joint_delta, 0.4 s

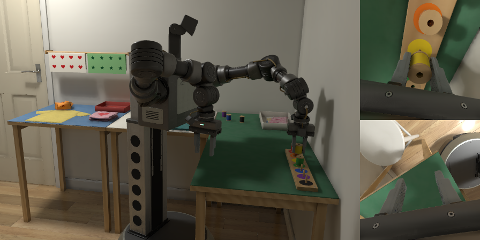R joints 131 49 -122 136 -72 18 82, 389 -324 908, 0 0 -100, -100 0 0, 51. L joints 105 4 -123 64 -67 27 82, 635 122 827, 0 0 -100, 93 36 0, 31. Torso joints 604. Base. Camera 931 -1386 1332, -51 83 -25, 85 52 1

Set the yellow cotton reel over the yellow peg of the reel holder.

L488500499499506490501492
